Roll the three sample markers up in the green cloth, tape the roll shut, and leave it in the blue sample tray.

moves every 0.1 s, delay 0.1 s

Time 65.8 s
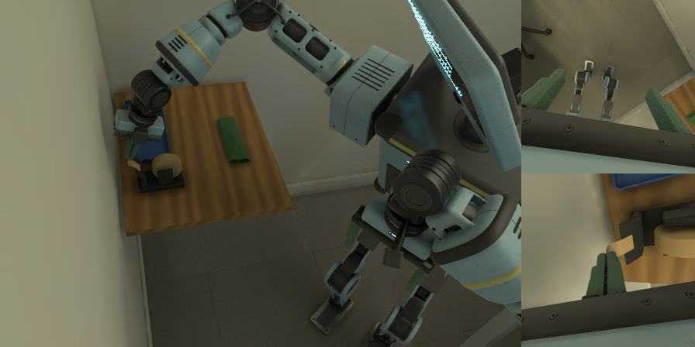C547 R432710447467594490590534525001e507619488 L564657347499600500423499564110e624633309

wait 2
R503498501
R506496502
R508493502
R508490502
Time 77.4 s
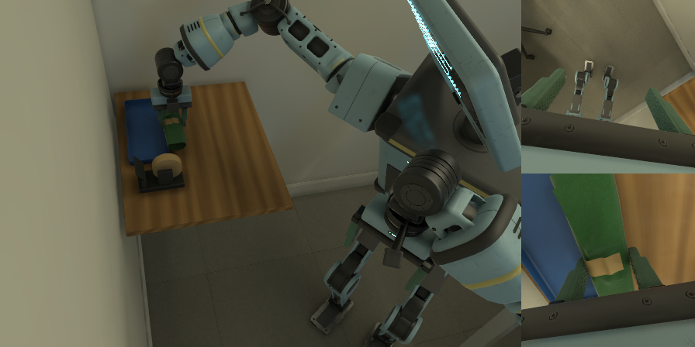C547 R450728499501600500596500527054e517636512 L564657347499600500423499564110e624633309

R458505502
R467505502
R483503502
R494501501
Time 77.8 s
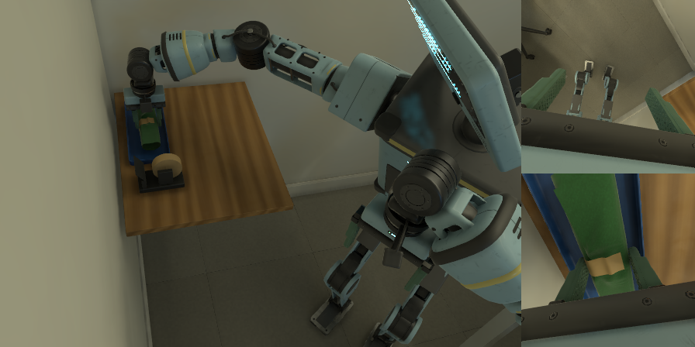C547 R432730499501600499596499527054e507656503 L564657347499600500423499564110e624633309

R499499501501500501497
hold
R499500500500500500497
hold
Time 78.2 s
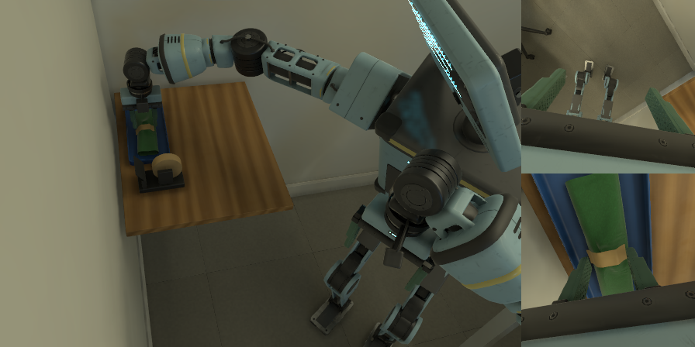C547 R431730500500600500596500527049e506658502 L564657347499600500423499564110e624633309

R500500500500500500497
hold
R500500500500500500497
hold
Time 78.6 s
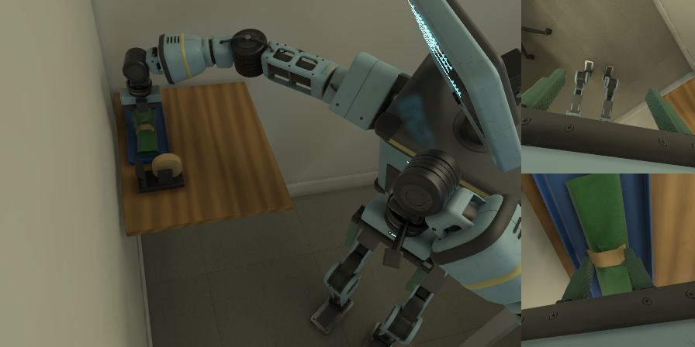C547 R431730500500600500596500527043e506658501 L564657347499600500423499564110e624633309

R500500500500500500497
R500500500
R500500500500500500497
hold
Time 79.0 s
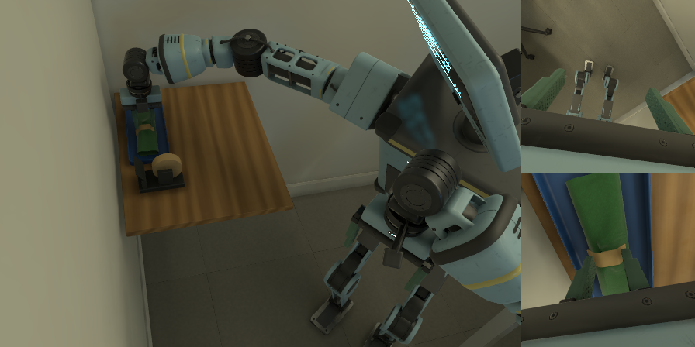C547 R431730500500600500596500526037e506658501 L564657347499600500423499564110e624633309

R500500500500500500497
hold
R500500500500500500497
hold
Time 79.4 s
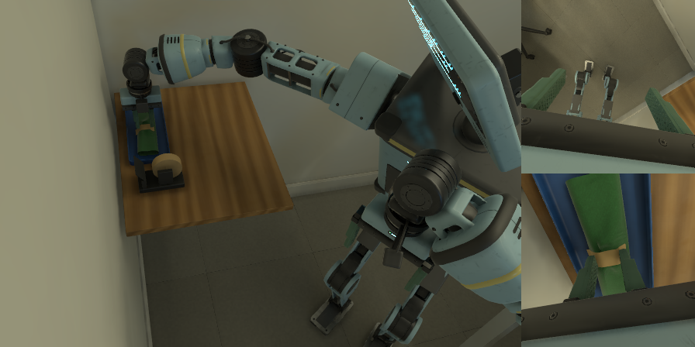C547 R431730499500600500596500527031e506658501 L564657347499600500423499564110e624633309

R500500500500500500497
hold
R500500500500500500497
hold
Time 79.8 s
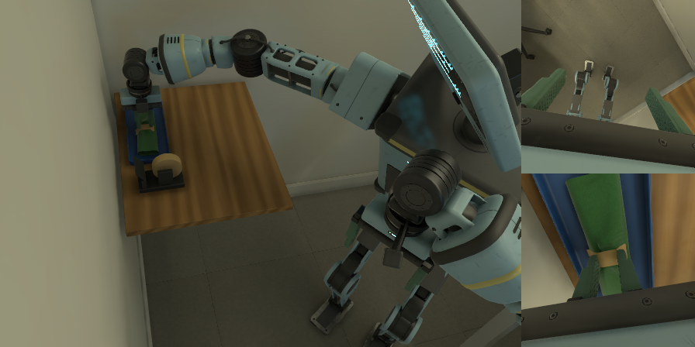C547 R431730499500600500596500527025e506658501 L564657347499600500423499564110e624633309

R500500500500500500497
hold
R500500500500500500497
hold
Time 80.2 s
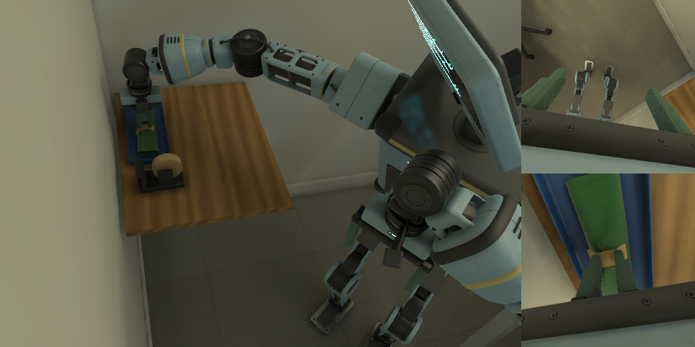C547 R431730499500600500596500527019e506658501 L564657347499600500423499564110e624633309

R500500500500500500497
hold
R500500500500500500497
hold
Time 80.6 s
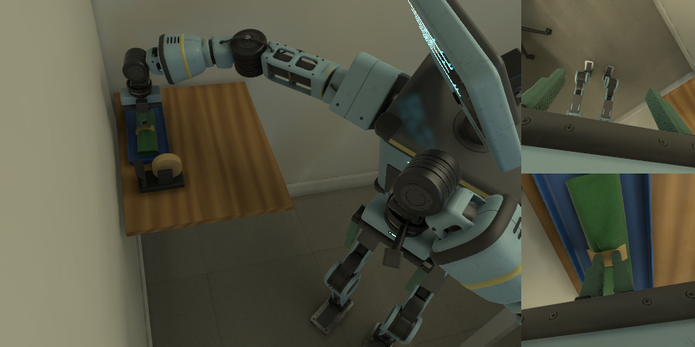C547 R431730499500600500596500527013e506658501 L564657347499600500423499564110e624633309

R500500500500500500497
hold
R500500500500500500497
R499500500500500500511
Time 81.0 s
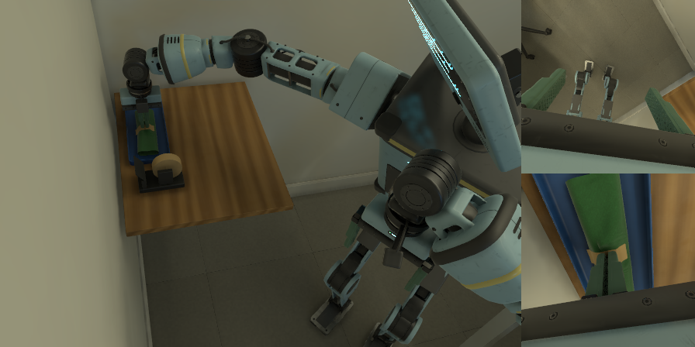C547 R431730499500600500596500527003e506658501 L564657347499600500423499564110e624633309

R497501498
R496503497
R498507498
R499508500
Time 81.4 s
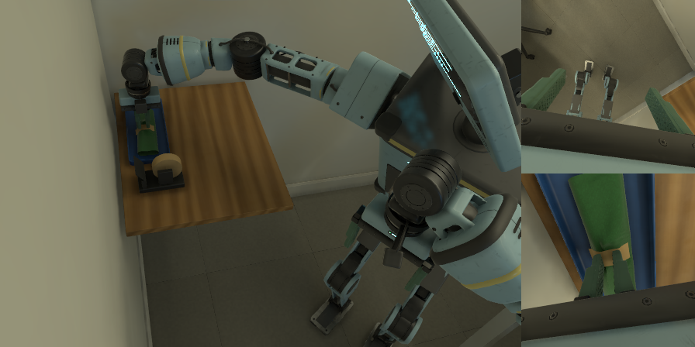C547 R430731499500600500596500527014e505660500 L564657347499600500423499564110e624633309

R500507501
R500505500
hold
hold
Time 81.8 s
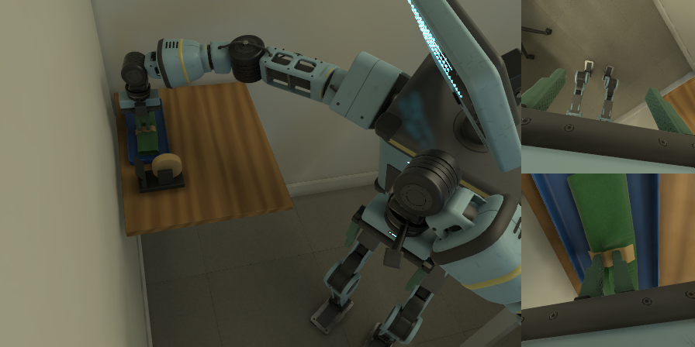C547 R429733499500600500596500526014e505662499 L564657347499600500423499564110e624633309

hold
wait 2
R500496500
R500488500500500500536
R501473501
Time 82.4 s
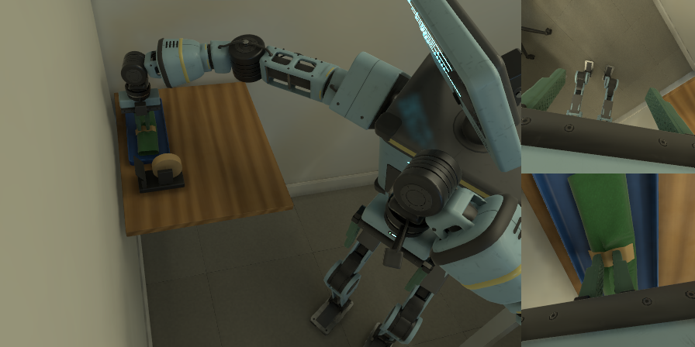C547 R430733499501600500596499527014e505661499 L564657347499600500423499564110e624633309

R505461501500500500540
R509454502500500500540
R512454504500500500540
R514461504500500500540
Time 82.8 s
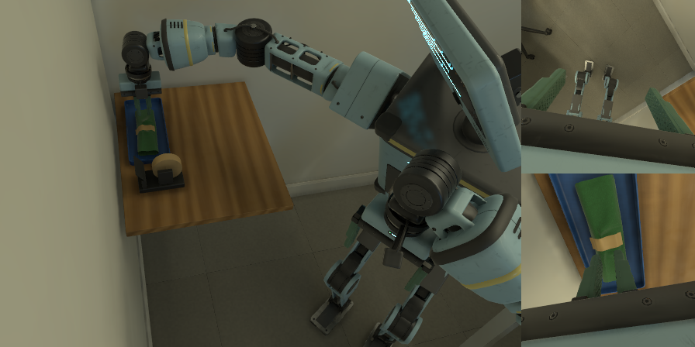C547 R432715499500600500596500527025e508652504 L564657347499600500423499564110e624633309

R514472504500500499540
R508486502499500499540
R502496501499500500540
R500501500500500500535
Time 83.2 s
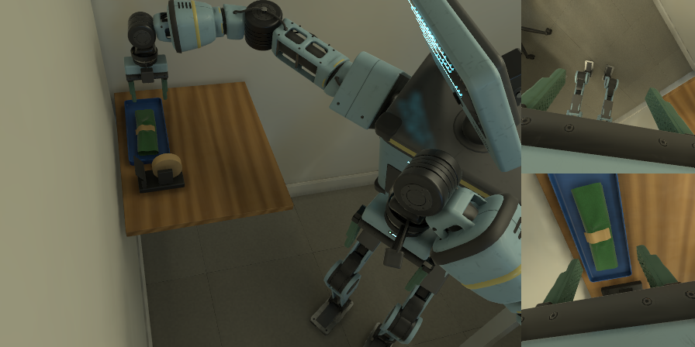C547 R436705501500600500596500527083e513642509 L564657347499600500423499564110e624633309

R500500500
hold
hold
hold
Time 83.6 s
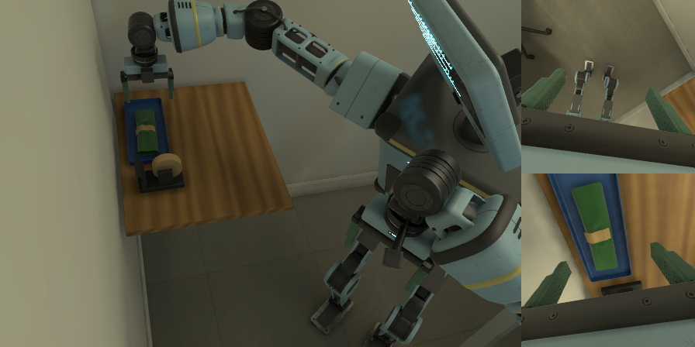C547 R436705501500600500596500527110e513642509 L564657347499600500423499564110e624633309

hold
hold
hold
hold
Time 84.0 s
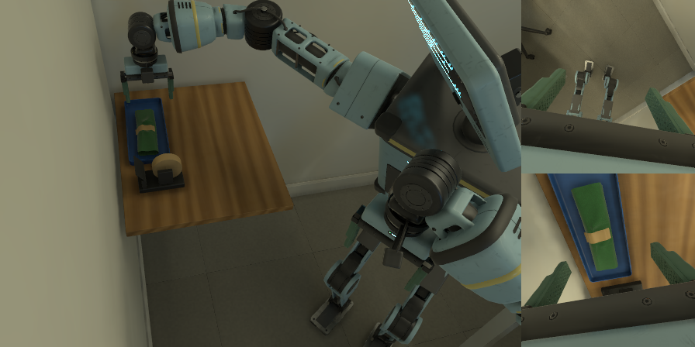C547 R436705501500600500596500527110e513642509 L564657347499600500423499564110e624633309

hold
hold
hold
hold
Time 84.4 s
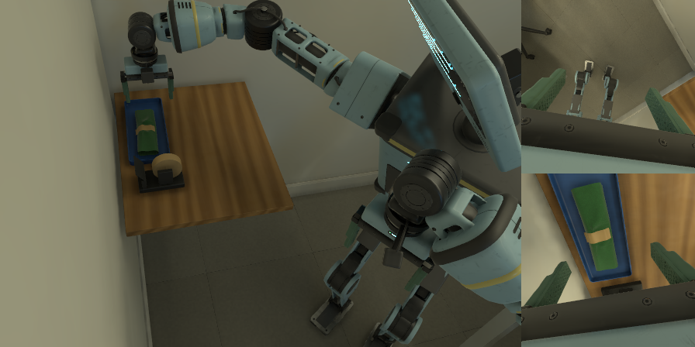C547 R436705501500600500596500527110e513642509 L564657347499600500423499564110e624633309

done
